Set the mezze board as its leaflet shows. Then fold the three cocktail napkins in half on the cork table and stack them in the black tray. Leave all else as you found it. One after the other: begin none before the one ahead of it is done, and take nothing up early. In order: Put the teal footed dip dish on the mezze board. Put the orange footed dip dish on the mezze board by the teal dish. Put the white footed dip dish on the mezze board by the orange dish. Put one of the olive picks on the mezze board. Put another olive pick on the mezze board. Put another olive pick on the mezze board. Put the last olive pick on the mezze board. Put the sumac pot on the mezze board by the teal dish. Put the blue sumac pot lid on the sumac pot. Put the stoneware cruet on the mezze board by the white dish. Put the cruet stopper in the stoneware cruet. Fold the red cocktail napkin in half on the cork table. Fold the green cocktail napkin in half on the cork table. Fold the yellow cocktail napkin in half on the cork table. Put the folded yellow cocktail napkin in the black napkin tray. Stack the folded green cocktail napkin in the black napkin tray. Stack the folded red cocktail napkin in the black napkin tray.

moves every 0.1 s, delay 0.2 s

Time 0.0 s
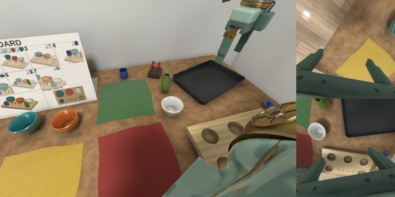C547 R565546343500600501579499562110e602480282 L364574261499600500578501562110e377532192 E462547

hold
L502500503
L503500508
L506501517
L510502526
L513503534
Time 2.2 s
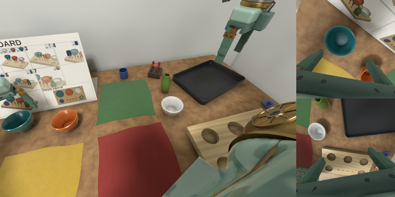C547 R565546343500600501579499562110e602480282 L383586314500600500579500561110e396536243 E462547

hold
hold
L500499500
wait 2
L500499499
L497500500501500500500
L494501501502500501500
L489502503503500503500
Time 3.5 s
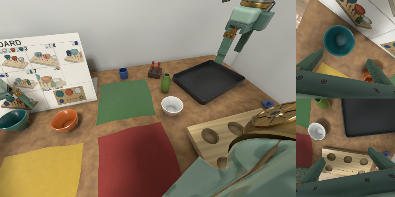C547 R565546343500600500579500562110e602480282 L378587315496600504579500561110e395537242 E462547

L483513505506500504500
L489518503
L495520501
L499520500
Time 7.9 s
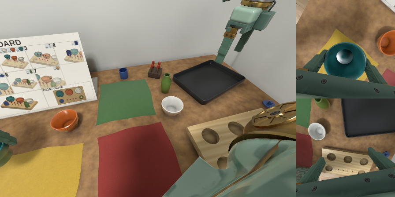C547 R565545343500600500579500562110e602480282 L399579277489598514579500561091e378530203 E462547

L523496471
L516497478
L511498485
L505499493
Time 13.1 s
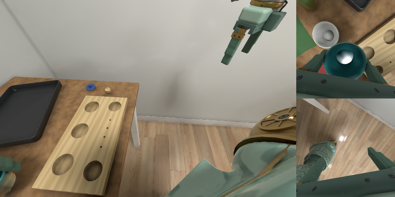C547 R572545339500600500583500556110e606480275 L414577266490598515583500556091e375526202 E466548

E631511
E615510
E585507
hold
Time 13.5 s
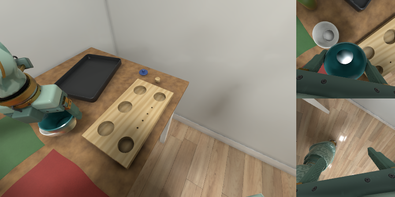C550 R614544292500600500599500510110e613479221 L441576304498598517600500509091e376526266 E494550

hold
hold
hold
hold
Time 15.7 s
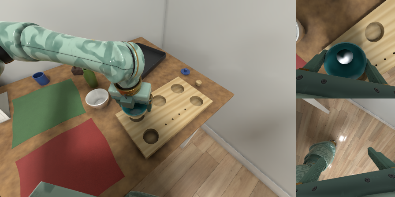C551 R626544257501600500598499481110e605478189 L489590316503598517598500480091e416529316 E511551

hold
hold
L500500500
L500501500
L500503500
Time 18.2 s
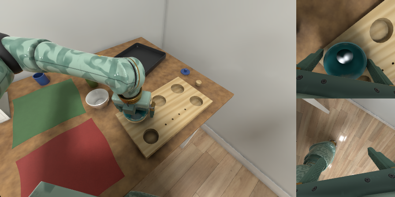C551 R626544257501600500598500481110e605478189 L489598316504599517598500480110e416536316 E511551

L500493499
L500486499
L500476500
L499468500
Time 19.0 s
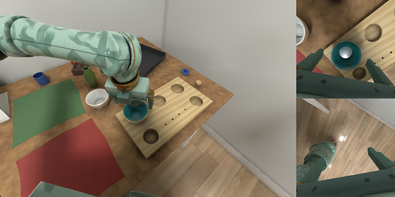C551 R626544257500600500598500481110e605478189 L486583316504598517598500481110e414527315 E511551

L456495513497492501500e461507480
L455497513497492501500e463508478
L454498512498493501500
L455498512498493500500
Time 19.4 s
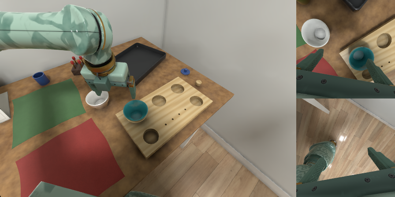C551 R626544257500600500598500481110e605478189 L470577321502599514599499490110e400524308 E511551

L455498511498493500500
L454498509498493501500
L454498506498493501500
L453498502497493501500
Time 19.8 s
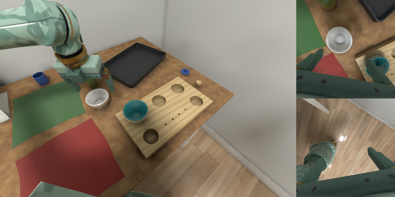C551 R626544257500600500598500481110e605478189 L451576325501599511600499500110e385527296 E511551

L453498499497492501500
L454499496498492500500
L454499493499492500500
L455499489498492500500
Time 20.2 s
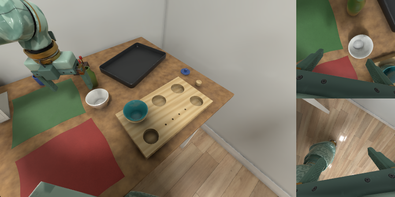C551 R626544257500600500598500481110e605478189 L431576326500600507599500511110e374529283 E511551

L456499486498492501500
L456499483498491501500
L457499481499492500500
L458499479499492500500
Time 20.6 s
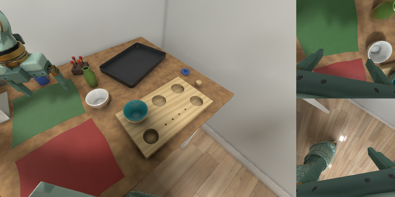C551 R626544257500600500598500481110e605478189 L413576321499600504597500522110e367533268 E511551

L459500478498492500500
L459500477498492500500
L460501476498491500500e498510465
L461502474498491500500e500512464
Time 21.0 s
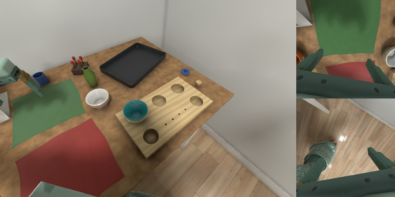C551 R626544257500600500598500481110e605478189 L395576312500600502594499534110e363536251 E511551

L464503472498492500500e502510465
L465505470499493501500e504509463
L467506468500494501500e507510464
Re500500500 L469507466500494500500e508506461
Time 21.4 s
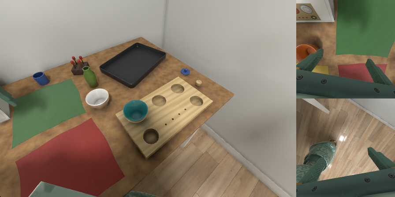C551 R626544257500600500598500481110e605478189 L379577301501600500589499545110e363541235 E511552

L471508465499494500500e510503461
L473508464500494501500e512505464
L475509466500494501500e513510468
L478507470500495501500e512509476
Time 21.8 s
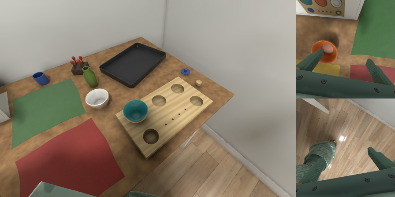C551 R626544257501600500598499481110e605478189 L367580286501600500585499552110e366544219 E511551

L484506478499496500500e509506482
L490504486e506506489
L495501493500499500500
L498500498
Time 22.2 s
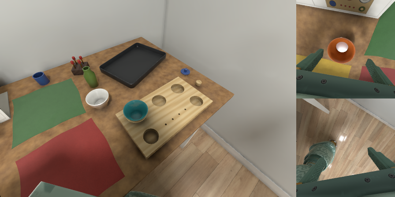C551 R626544257500600500598500481110e605478189 L359583275500600500581500558110e371547208 E511551

hold
hold
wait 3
L501500501
hold
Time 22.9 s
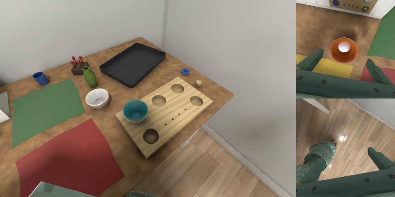C551 R626544257501600500598500481110e605478189 L358583274500600500581500559110e372548206 E511551

hold
hold
L499503499
L499507498
L499513497
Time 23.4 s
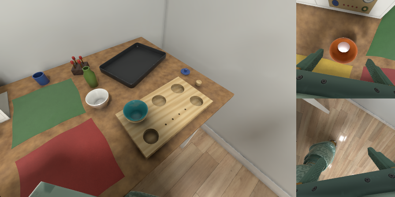C551 R626544257501600500598500481110e605478189 L358583274500600500581500558110e372548207 E511551

L498518497
Re501500500 L498522498e506520499
L499525498e507524501
L499524499
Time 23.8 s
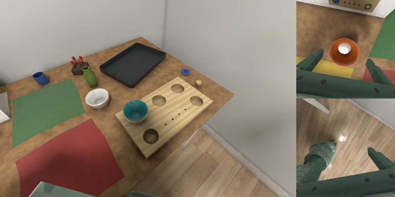C551 R626544257501600500598500481110e605478189 L357589273500600500581500558110e373552206 E511551

L499521499
L500515500500500501500
L500510500
hold
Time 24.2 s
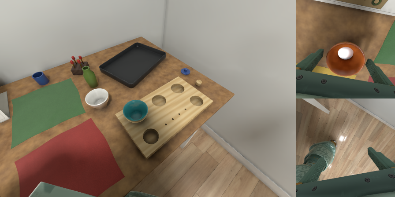C551 R626544257500600500598500481110e605478188 L357597273500600500581500558110e376560206 E511552

L500501499
L500500499
hold
L500500500500500500495
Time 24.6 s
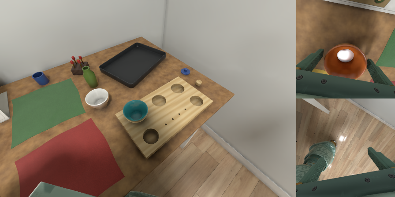C551 R626544257501600500598499481110e605478188 L357601273500600500581500558110e377562206 E511551

hold
L500499500500500500495
hold
L500500500500500500495
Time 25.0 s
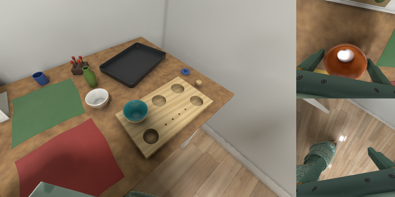C551 R626544257501600500598500481110e605478188 L357601273500600500581500558105e377562205 E511551

hold
L500500500500500500495
hold
L500499499500500500495
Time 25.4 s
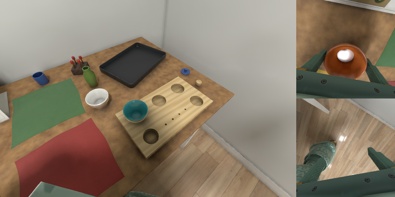C551 R626544257501600500598500481110e605478188 L357601273500600500581500558095e377562206 E511551

Le501503501
L500499500500500500495
L500500500
hold
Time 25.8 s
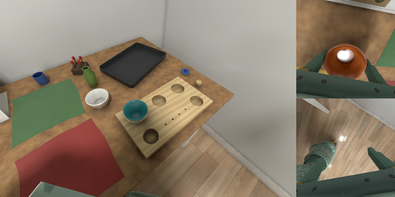C551 R626544257501600500598499481110e605478188 L357601273500600500581500558089e377563206 E511552

hold
L500494500
L500487500
L501476500
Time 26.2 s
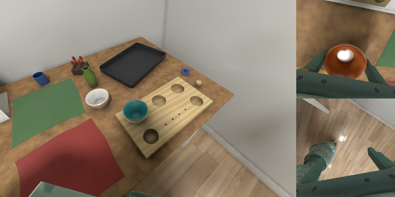C551 R626544257501600500598500481110e605478189 L357601273500600500581500558089e377563206 E511551

L501467500e491475500
Re500499500 L502460502e490470503
L506459506e489466506
L514465514500503499500e488467512
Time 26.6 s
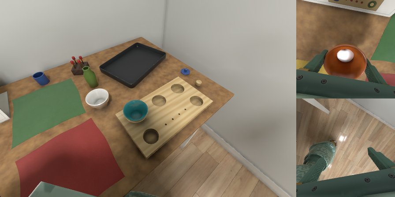C551 R626544257501600500598499481110e605478189 L357592273500600500581500558089e374555206 E511552

L522473522500506499500e488470516
L528484528500508500500e488476522
L531494531500509500500e488485529
L532498532500509500500e488492533
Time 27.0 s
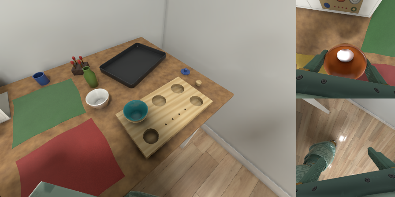C551 R626544257501600500598499481110e605478189 L364577280500600500584500554089e369542210 E511551

L532499531500508499500e490493536
L533499530501508499500e492495536
L535500530501508500500e494497539
L536499527500508500500e495497540
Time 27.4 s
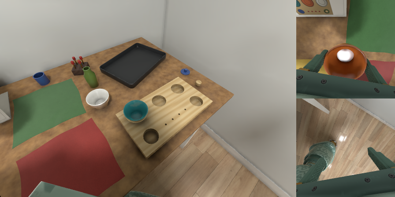C551 R627544257501600500598499481110e605479189 L376576292500600499590500544089e365537223 E511551

L537499524500508500500
L539498523501510499500
L541499521500512499500
L542499518500512500500
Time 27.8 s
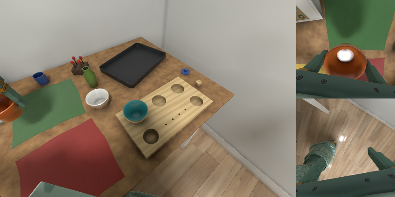C551 R626544257501600500598499481110e605478189 L393576305499600500595501532089e362535240 E511551

L542499516500512500500
L542499515501512499500
L543500514500511499500
L543500512500511500500
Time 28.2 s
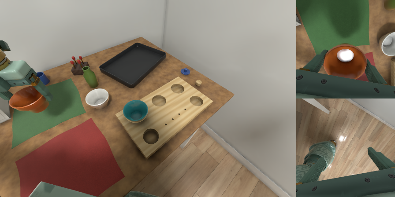C551 R626544257501600500598499481110e605478189 L410576313499600500599501514089e364534257 E511551

L544499512500511500500
L544499512500511499500e520495541
L544499511500511499500e521493538
L543499511501511499500
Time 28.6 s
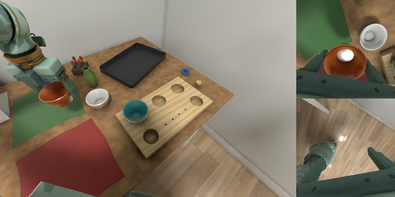C551 R626544257501600500598499481110e605478189 L429576319499600499600501498089e370533276 E511551

L544499510501511500500
L544499509500511500500
L544500509500510499500
L544500508500510499500
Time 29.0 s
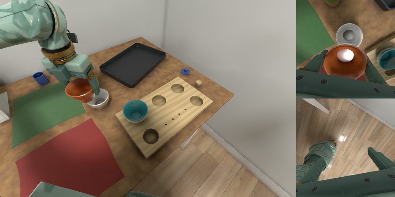C551 R626544257501600500598499481110e605478189 L447576323499600500598501482089e381531292 E511551

L544500508500510499500
L545499507501510500500
L545500506501510500500
L545500506500510499500
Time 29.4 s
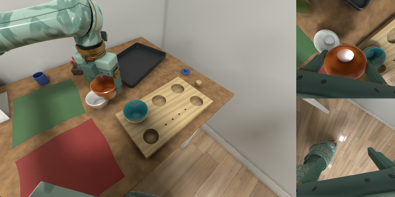C551 R626544257501600500598499481110e605478189 L466576327500600499595500468089e396530306 E511551

L544500506500510499500
L544500506500510499500
L545500505501510499500e543505513
L545499505501510499500e543506510
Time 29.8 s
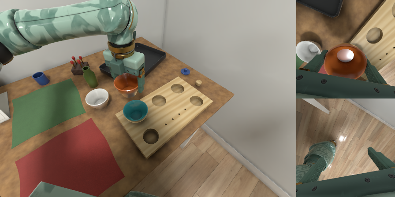C551 R626544257501600500598499481110e605478189 L485576330499600499589500454089e413530315 E511551

L544500506501510499500e544506508
L540507505500509500500
L534516505500508500500
L520524504501505499500
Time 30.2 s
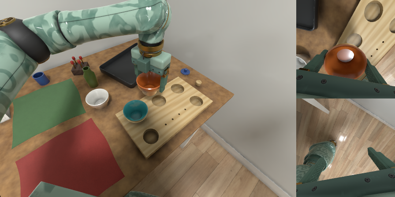C551 R626544257501600500598499481110e605478189 L504577332500600500581500442089e431531319 E511551

L508530501
L500526500
L499518500500500500500
L499508500
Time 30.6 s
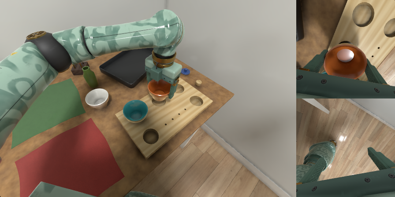C551 R626544257501600500598499481110e605478189 L511587333500600500578500437089e441538320 E511551

hold
L499499500
hold
hold
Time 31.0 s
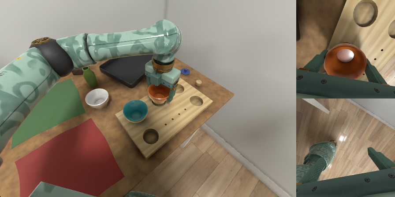C551 R626544257501600500598500481110e604478188 L511591333500600500578500437089e441542320 E511551

L500500500
L500502500
L500504499
L500505499
L500507499
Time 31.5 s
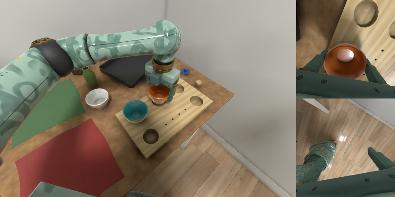C551 R626544257501600500598500481110e605478189 L511591333500600500578500437089e441542320 E511551

L500508500
L499508500
L499507500
L500507499e500509498
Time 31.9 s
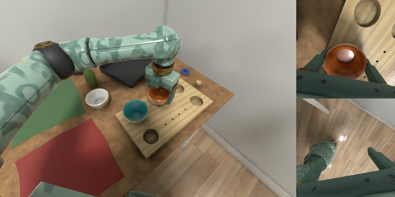C551 R626544257500600500598500481110e605478189 L511594333500600500578500437089e441544319 E511551

L500506499
L500505500
L500503500
hold
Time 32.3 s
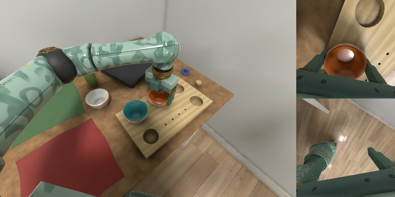C551 R626544257501600500598499481110e605478189 L511597333500600500578500437089e441547319 E511551

hold
L500501500500500500521
L500500500
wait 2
L499499499
hold
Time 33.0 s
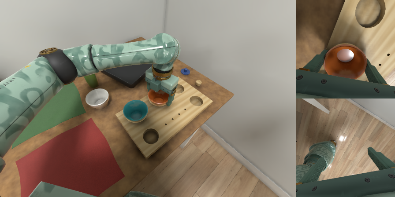C551 R626544257500600500598500481110e605478189 L511598333500600500578501437089e441548319 E511551

hold
hold
L500500500
hold
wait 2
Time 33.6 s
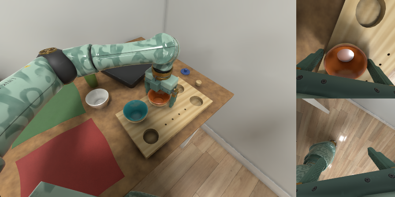C551 R626544257501600500598500481110e605478189 L511598333500600500578500437110e441548319 E511551

hold
hold
L500499498
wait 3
L500494500
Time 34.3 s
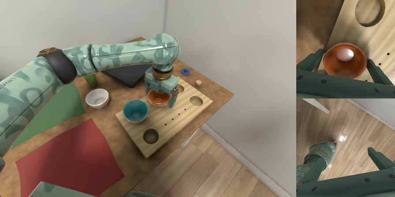C551 R626544257501600500598500481110e605478189 L511598333500600500578500437110e441548319 E511551

L500487500
L500477500
L498469500
L492464499
L484464499499499500500
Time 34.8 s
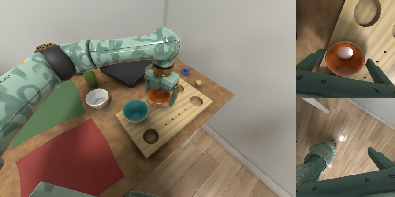C551 R626544257501600500598500481110e605478189 L511593333500600500578500437110e441544320 E511551

L472476500499496500500
L462489500500493500500e464494497
L456497500500492500500
L455499500500492500500
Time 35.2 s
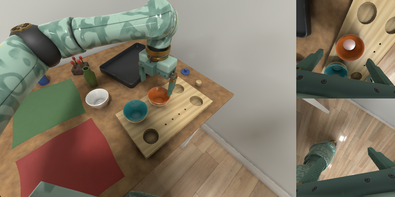C551 R626544257500600500598500481110e605478189 L505580333500600500579500439110e434534320 E511551

L455499500500493501500
L454499499499493501500
L455499499499493501500
L455500500500493500500
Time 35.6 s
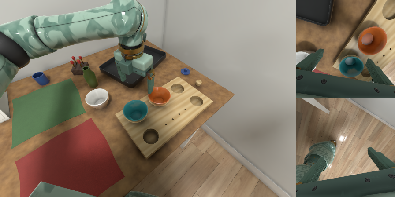C551 R626544257500600500598500481110e605478189 L486579333500600501585500448110e417533316 E511551

L455500500500493500500e463504480
L454499500500493501500
L455499500500493501500
L457501499500493500500
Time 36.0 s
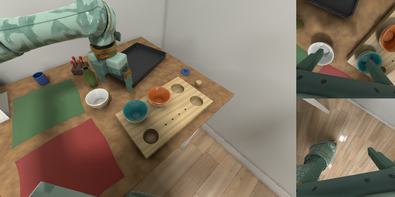C551 R626544257500600500598500481110e605478189 L467578332501600500590500457110e400533309 E511552

L466508499499495500500
L476516500499496501500
L488518500500498501500
L496515500
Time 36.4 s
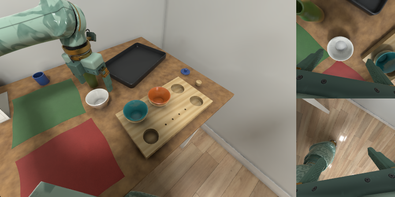C551 R626544257500600500598500481110e605478189 L450580332501600500594499466110e387535299 E511551

hold
L500502499
hold
hold
